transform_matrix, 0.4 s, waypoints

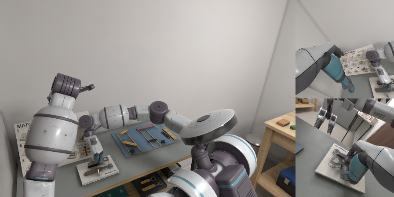R 699 221 45, 0 -3 -100, -96 29 -1, 8, tips 24 37 133, 26 76 135, 9 55 79. L 660 397 449, 24 -8 -97, -97 -4 -24, 119, tips 22 14 152, 30 -130 154, 6 -130 154. Base. Camera -164 690 884, 64 -65 -40, -70 -71 3
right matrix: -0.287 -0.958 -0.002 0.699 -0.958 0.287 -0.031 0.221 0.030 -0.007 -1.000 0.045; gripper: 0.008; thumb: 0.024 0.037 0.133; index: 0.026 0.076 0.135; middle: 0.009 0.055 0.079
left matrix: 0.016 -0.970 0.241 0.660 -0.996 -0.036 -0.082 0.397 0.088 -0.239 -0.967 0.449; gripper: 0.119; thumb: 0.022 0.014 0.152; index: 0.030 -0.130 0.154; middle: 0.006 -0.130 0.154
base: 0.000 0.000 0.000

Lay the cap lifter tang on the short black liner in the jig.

right matrix: -0.287 -0.958 -0.002 0.699 -0.958 0.286 -0.031 0.221 0.030 -0.007 -1.000 0.032; gripper: 0.000; thumb: 0.025 0.050 0.127; index: 0.028 0.062 0.129; middle: 0.009 0.055 0.080
left matrix: 0.016 -0.970 0.242 0.659 -0.996 -0.037 -0.081 0.397 0.088 -0.239 -0.967 0.449
